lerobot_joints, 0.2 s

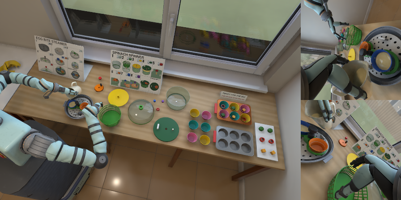R joints 22 60 -15 129 74 -92 60, 442 -259 132, -1 0 -100, 96 27 -1, 78, tips 13 -6 104, 18 84 106, 3 85 105. L joints 64 42 -63 118 55 -69 25, 477 2 138, 48 6 -88, -23 97 -7, 79, tips 14 7 104, 18 -86 105, 4 -82 106. Torso joints 227. Base. Camera 26 -831 1354, 47 21 -86, 45 -89 3
{"right_j1.pos": 21.8, "right_j2.pos": 59.6, "right_j3.pos": -14.6, "right_j4.pos": 129.4, "right_j5.pos": 73.9, "right_j6.pos": -92.0, "right_j7.pos": 59.9, "right_grip.pos": 97, "right_thumb_x.pos": 13.1, "right_thumb_y.pos": -6.5, "right_thumb_z.pos": 104.2, "right_index_x.pos": 17.9, "right_index_y.pos": 84.1, "right_index_z.pos": 105.5, "right_middle_x.pos": 3.3, "right_middle_y.pos": 84.7, "right_middle_z.pos": 105.1, "left_j1.pos": 63.8, "left_j2.pos": 42.2, "left_j3.pos": -62.5, "left_j4.pos": 118.0, "left_j5.pos": 54.9, "left_j6.pos": -68.7, "left_j7.pos": 24.7, "left_grip.pos": 98, "left_thumb_x.pos": 13.6, "left_thumb_y.pos": 7.2, "left_thumb_z.pos": 103.6, "left_index_x.pos": 18.4, "left_index_y.pos": -86.3, "left_index_z.pos": 105.0, "left_middle_x.pos": 3.9, "left_middle_y.pos": -81.7, "left_middle_z.pos": 106.4, "t1.pos": 227.0, "forward.pos": 0.0, "left.pos": 0.0, "turn_left.pos": 0.0}

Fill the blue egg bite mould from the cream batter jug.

{"right_j1.pos": 21.8, "right_j2.pos": 59.6, "right_j3.pos": -14.6, "right_j4.pos": 129.5, "right_j5.pos": 73.9, "right_j6.pos": -92.0, "right_j7.pos": 60.0, "right_grip.pos": 97, "right_thumb_x.pos": 13.2, "right_thumb_y.pos": -6.3, "right_thumb_z.pos": 104.3, "right_index_x.pos": 17.9, "right_index_y.pos": 84.2, "right_index_z.pos": 105.5, "right_middle_x.pos": 3.3, "right_middle_y.pos": 84.3, "right_middle_z.pos": 105.1, "left_j1.pos": 64.0, "left_j2.pos": 42.3, "left_j3.pos": -62.4, "left_j4.pos": 118.0, "left_j5.pos": 55.0, "left_j6.pos": -68.8, "left_j7.pos": 24.8, "left_grip.pos": 79, "left_thumb_x.pos": 11.8, "left_thumb_y.pos": -32.8, "left_thumb_z.pos": 103.6, "left_index_x.pos": 16.8, "left_index_y.pos": -57.5, "left_index_z.pos": 107.9, "left_middle_x.pos": 2.6, "left_middle_y.pos": -60.9, "left_middle_z.pos": 104.3, "t1.pos": 227.1, "forward.pos": -0.1, "left.pos": 0.1, "turn_left.pos": 0.0}
